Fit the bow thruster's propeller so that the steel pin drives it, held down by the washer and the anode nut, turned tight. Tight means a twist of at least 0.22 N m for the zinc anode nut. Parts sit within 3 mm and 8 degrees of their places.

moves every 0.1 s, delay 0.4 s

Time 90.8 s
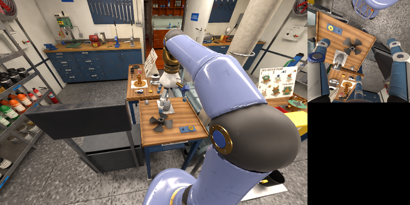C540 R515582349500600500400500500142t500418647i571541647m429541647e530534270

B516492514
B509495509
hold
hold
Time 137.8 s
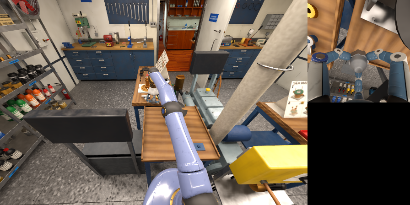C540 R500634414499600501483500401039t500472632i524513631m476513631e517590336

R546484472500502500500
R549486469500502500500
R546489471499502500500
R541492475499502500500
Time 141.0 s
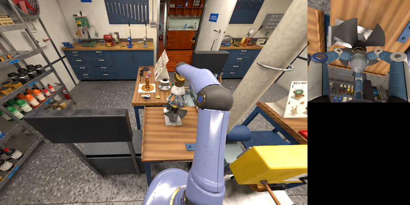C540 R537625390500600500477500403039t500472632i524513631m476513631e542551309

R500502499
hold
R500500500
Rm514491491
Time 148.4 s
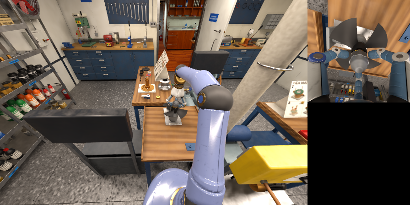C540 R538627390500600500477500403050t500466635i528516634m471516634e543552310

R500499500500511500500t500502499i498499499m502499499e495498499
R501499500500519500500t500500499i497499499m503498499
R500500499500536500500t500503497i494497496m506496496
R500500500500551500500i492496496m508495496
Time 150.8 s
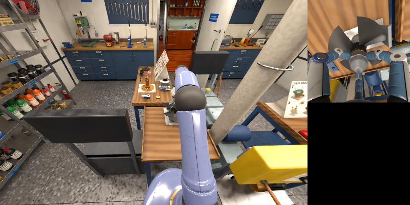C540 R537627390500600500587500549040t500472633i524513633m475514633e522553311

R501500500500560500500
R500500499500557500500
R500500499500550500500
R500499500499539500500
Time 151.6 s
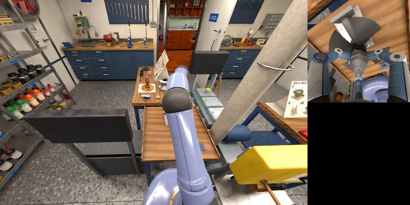C540 R538627390500600501540501409040t500472633i524513632m475514633e514556312

R500499500500498500500t500504499i495498498m505496498
R500500500500495500500t500499500i499500500m501500500
R500500500500488500500i501500500m500501500
R500500500500480500500t500498500i502500500m499501500e500499499
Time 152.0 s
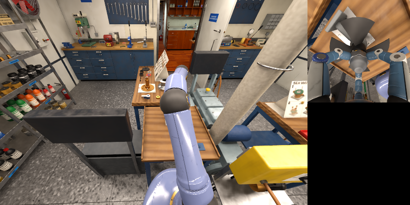C540 R538627390500600500529500404040t500472633i524514632m475514633e513556313

R500500500500464500500t500498500i502500500m498501500
R500500500500449500500t500497500i503501499m498501500
R501499500500442500500t500497502i503502501m497502502
R500499499500441500500m498501501
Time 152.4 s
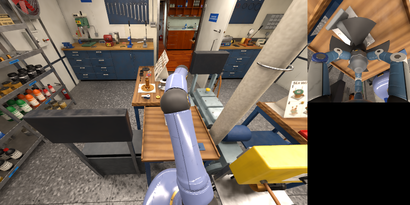C540 R537627390500600500541500409043t500470633i525515633m474515633e514556313

R500500499500441500500t500499501i502501502m499501501
R500500500500441501500
R500499500500441501500
R500499500500441500500
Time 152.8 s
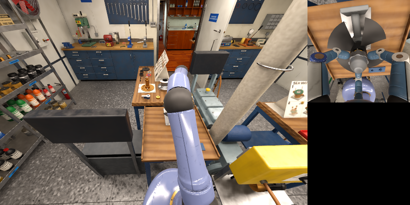C540 R538627390500600500596500471050t500467635i528516633m471516635e518554311

R500499500500441500500
R500500500500441500500
R500500500500440501500
R500500500500440501500
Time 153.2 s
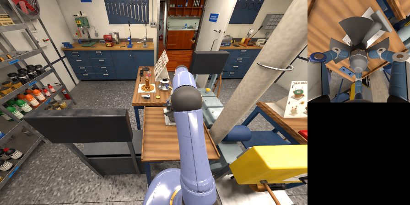C540 R537628390500600500589500546051t500467635i529517635m471517635e523552310

R500499500500441500500
R500499500500441500500
R500500500500441500500
R500500500500441500500e506501500
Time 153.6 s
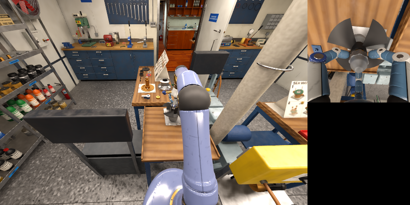C540 R538628390500600500521500598051t500467635i529517635m471517635e528551310

R500500500500441500500
R500500500500440500500
R501500500500440500500
R500500500500441500500
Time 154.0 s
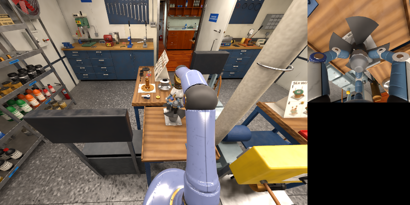C540 R538628390500600500438500579051t500467635i529517635m471517635e532551310

R500499500500441500500
R500499500500441500500
R500500500500441500500
R500500500500442500500
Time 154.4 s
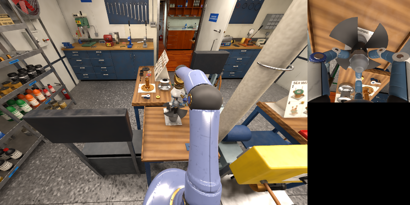C540 R538627390500600500400500501051t500467635i529517635m471517635e536551310

R500500500500450500500
R500500499500462500500
R500500499500479501500
hold
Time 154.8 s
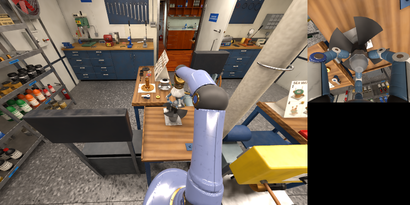C540 R538627390500600500435500424051t500467635i529517635m471517635e540552310

R500500500500499500500
hold
Rt500503498i498499498m502499498
R500499500500503500500t500509498i493496498m507496498
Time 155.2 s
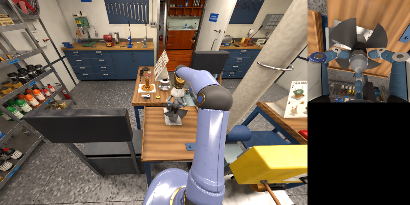C540 R538627390500600500476500403051t500467635i529517635m471517635e542552310

R500499500500506500500t500502499i498499500m502499500
R500500500500511500500t500500499i498499499m502499499
R500500500500519500500t500502498i495498498m505497498
R500500500500536500500t500505497i492496496m508495496
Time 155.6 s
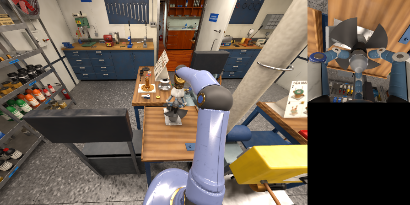C540 R538627390500600500476500403048t500469634i528516634m472516634e542552310

R501500500500551500500
R500500500500558500500t500508498i490495495m510493495
R500500500500560499500
R500499500500559499500
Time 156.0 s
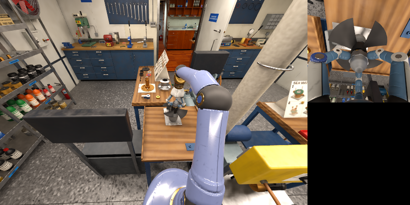C540 R538627390500600500446500416041t500472632i525514633m475515633e541552310

R500500500500559500500m509493495
R500500500500560500500t500507497
R500500500500560500500
R500500500500559500500
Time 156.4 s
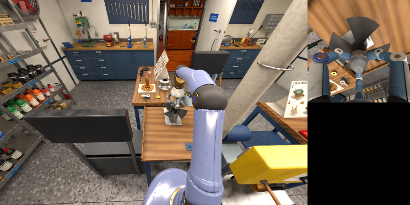C540 R538627390500600500401500487039t500473632i524513632m476515633e537551310

R500500500500559500500e487501501
R500500501500559500500
R500500501500559500500
R501500500500560500500
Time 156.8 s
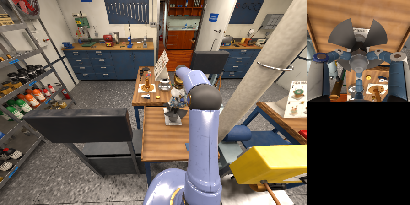C540 R538627390500600500420500560039t500473632i524513632m476515633e533551310

R501500500500560500500
R501500500500559500500
R501500500500559500500
R501500500500559499500
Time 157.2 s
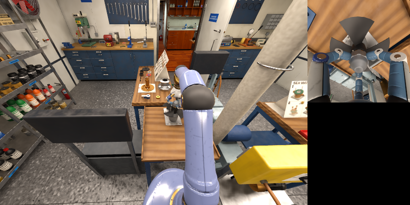C540 R537627390500600500507500600039t500473632i525513632m476515633e528552310

R501500500500559499500i490497496m508493495
R501500500500559500500
R501500500500560500500
R501500500500560499500
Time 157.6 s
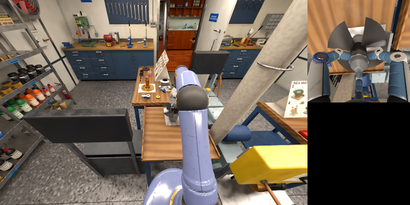C540 R538627390500600500581500558039t500473632i525513632m476515633e524552311

R501500500500559499500e485504502
R501500500500559499500
R501500500500558499500
R501500499500550500500
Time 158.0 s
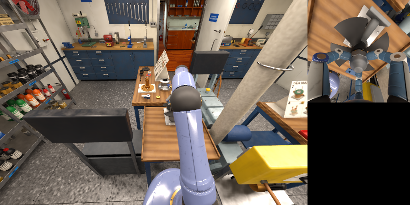C540 R537627390500600500599500485039t500472632i524513632m476514633e519554312

R501500499500539500500
R500500500500522500500
R500500500
Rt500506497i493497497m508494496
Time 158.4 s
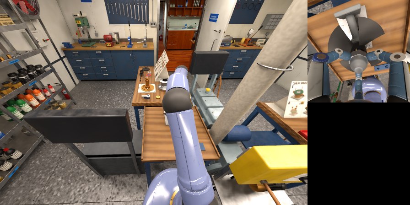C540 R538628390500600500554500416039t500473632i523514632m475514633e514556312

Rm507495496
Rt500504498i496498498m505496497
R500500500500498500500t500501499i498499499m502499499
R500500499500495500500t500499500i501500500m500500501
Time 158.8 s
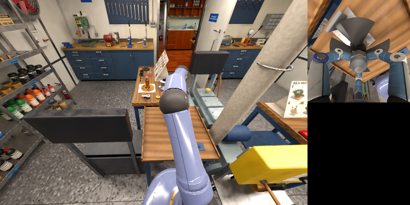C540 R538628390500600501529501404039t500473632i523514632m475514633e513557313

R500500499500489500500t500499500i501500500m499500500
R500500500500480500500t500498500i501501500m499501500
R500500500500464500500t500498500i502501500m498502500
R500500500500449500500t500496502i504502501m497503502
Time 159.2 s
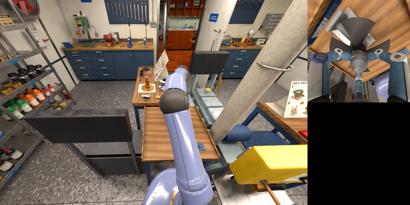C540 R538628390500600501532501405041t500472632i524514633m474514633e513556313

R501499500500442500500
R500499500500441500500m499501501
R500500500500440500500i501500501
R500500500500440500500
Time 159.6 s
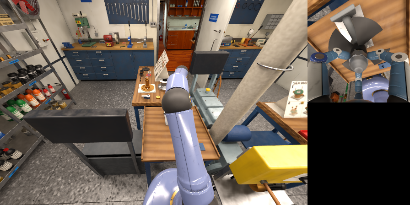C540 R538628390500600500574500433047t500469633i526516633m472516634e516555312

R500499500500441500500
R500499500500441500500
R501500500500441501500e508499499
R501500500500441501500
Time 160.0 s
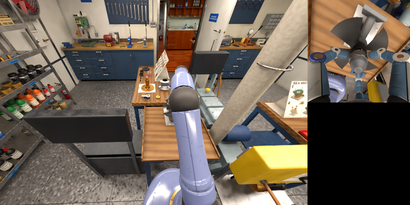C540 R538628390500600500599500515051t500466634i529517634m471517635e521553311

R499500500500441500500
R500499500500441500500
R500500499500441500500
R500500500500440500500
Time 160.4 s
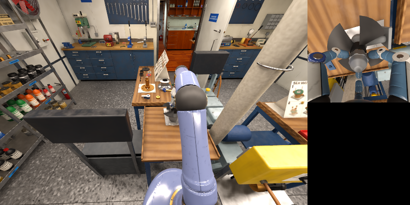C540 R538628390500600500552500586051t500466634i529516634m471517635e525552310

R500499500500440500500
R500499500500441500500
R500500500500441500500
R500500500500441500500
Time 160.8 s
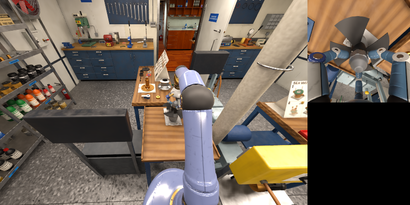C540 R538628390500600501456500590051t500466634i529516634m471517635e530551310

R500500500500441500500
R500500499500441500500
R500500499500441500500
R500499500500441500500
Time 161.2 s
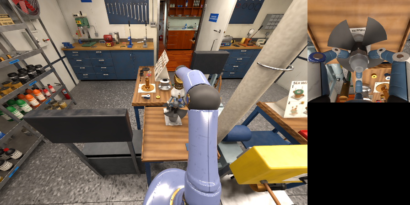C540 R538628390500600500403500524051t500466634i529516634m471517635e534551310

R500499500500441500500
R500500500500442500500
R500500500500450500500
R500500500500462500500
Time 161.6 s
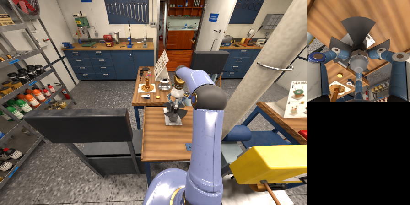C540 R538628390500600500414500449051t500466634i529516634m471517635e539551310

R500500500500479500500
hold
hold
R500500500500500500500
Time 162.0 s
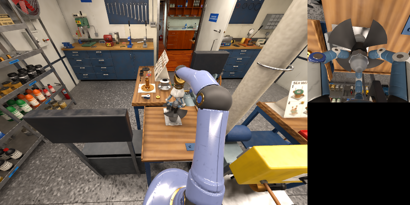C540 R538628390500600500470500405051t500466634i529516634m471517635e542552310

hold
hold
R500500500500502500500t500503498i498499498m502498498
R500500500500506500500t500509498i493496498m507496498
R500499500500512500500t500503500i498499500m501499500
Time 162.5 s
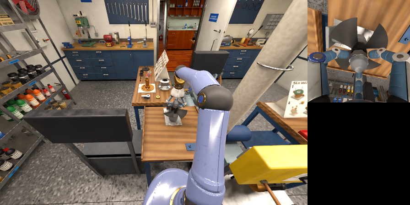C540 R538628390500600500476500403051t500466634i529516634m471517635e543552310

R500499500500520500500t500501499i497499499m503499499
R500500499500536500500t500502497i494497496m506496496
R500500500500551500500t500505496i491495494m509495494
R500500500500557500500m508495495e487498499
R501499500500559500500t500508498i490495496m509494496
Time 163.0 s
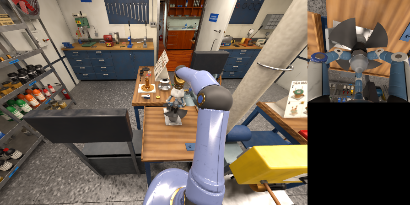C540 R538628390500600500464500407043t500471633i526515633m474515634e542552310

R500499500500560500500
R500499500500560500500
R500499500500559499500
R500500500500559499500m509493495
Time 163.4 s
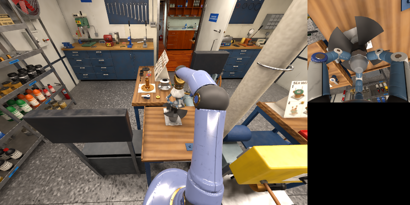C540 R538628390500600500411500455041t500471631i525513631m476515632e537551310

R500500500500559500500
R501500500500559500500
R501500501500560500500
R500500501500560500500
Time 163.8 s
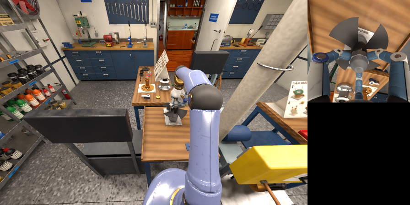C540 R538628390501600500414500551040t500472632i525513632m476515632e533551310

R501500500500559500500
R501500500500559500500
R501500500500560500500
R501500500500560500500
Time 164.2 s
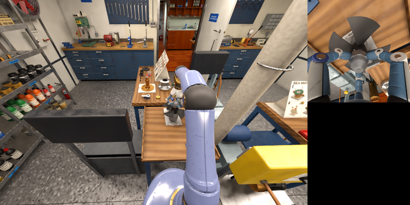C540 R538628390500600500474500597040t500472632i525513632m476514632e529551310

R501500500500559500500
R501500500500559499500e486503501
R501500500500559499500
R501500500500559500500
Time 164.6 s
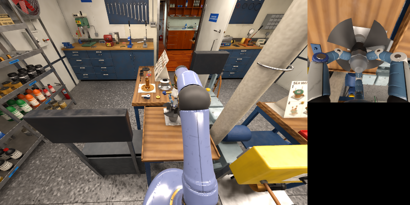C540 R538628390500600500558500581040t500472632i525513632m476514632e525552311

R501500500500560500500
R501500500500560499500
R501500500500559499500
R501500500500557500500
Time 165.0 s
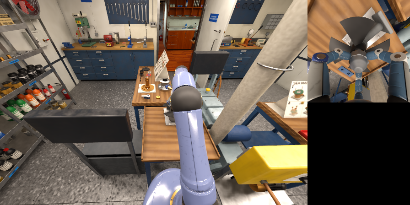C540 R538628390500600500600500508040t500472633i524513632m475514632e520554311

R501500500500550500500
R500500500500538500500
R500500500500522500500
hold
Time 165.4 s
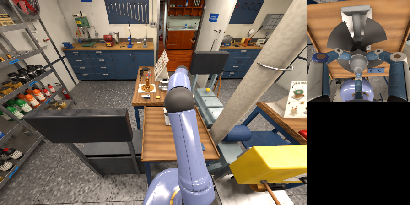C540 R538628390500600500569500428040t500472633i524513632m475514632e515555312

hold
hold
R500500500499498500500t500504498i496498498m505497498
R500500500499495500500t500499500i499500500m501500500
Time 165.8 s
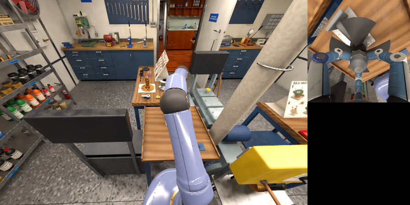C540 R538628390500600501529501404040t500472632i524514632m475514632e513556312

R500500500500488500500i501500500m499501500
R500500500500480500500t500498500i502500500m499501500
R500500500500464500500t500498500i502500500m499501500
R500500500500449500500t500497501i503501500m498501501e507497498
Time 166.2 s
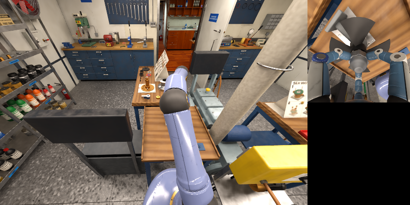C540 R538628390500600500531500405041t500472632i524514632m475514633e513556313

R501499499500442500500t500497502i503501501m497502502
R500499500500441500500i502501502
R500499500500440500500i501501502m499501501
R500500500500440501500i501501501
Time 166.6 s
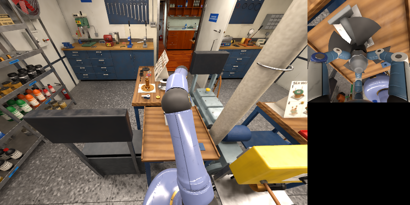C540 R537628390500600500574500433046t500469633i526515632m473515633e516555312

R500500500500441501500
R501500500500441500500
R500499500500440500500
R500499500500441501500
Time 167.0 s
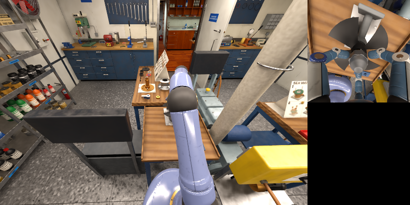C540 R538628390501600500600499504050t500467634i529516634m471517635e521553311

R500500500500441501500
R500500500500441500500
R500500500500440500500
R500499500500440500500
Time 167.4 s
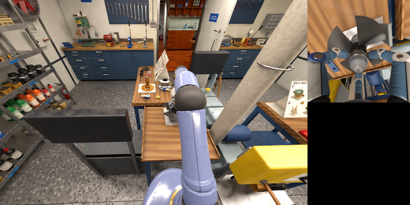C540 R538628390500600500560500580051t500467635i529516634m471517635e526552310

R500499500500441500500
R500499500500441500500
R500500500500440500500
R500500500500440500500e506500500
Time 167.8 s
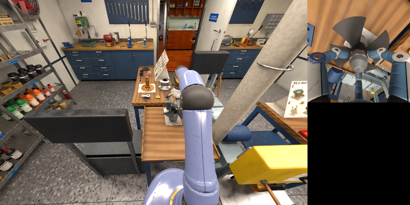C540 R538628390500600500466500594051t500467635i529516634m471517635e530551310

R500500499500441500500
R499500500500441500500
R501500500500441500500
R501500500500442500500
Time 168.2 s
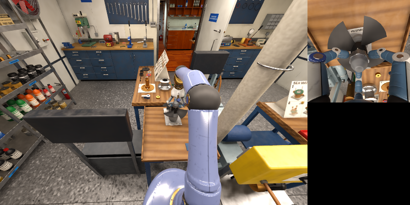C540 R538628390500600500410500543051t500467635i529516634m471517635e534551310

R500499500500450500500
R500499500500462500500
R500500500500479500500
hold
